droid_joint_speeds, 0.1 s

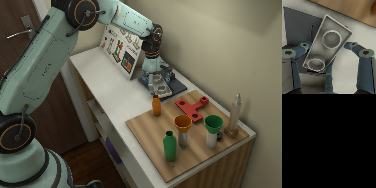R joints -16 37 84 -6 51 -146, 519 150 36, -3 -4 -100, -97 24 1, 92, tips 0 -59 147, 45 26 147, -45 26 147. Torso joints 213. Base. Camera 115 -603 714, 31 70 -65, 87 -48 -11

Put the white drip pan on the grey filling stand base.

[0.00, 0.00, 0.00, 0.00, 0.00, 0.00, 0.58, 0.000, 0.020, -0.001, -0.020, -0.012, 0.000, 0.020, -0.012, 0.000, 0.000, 0.000, 0.000, 0.00]
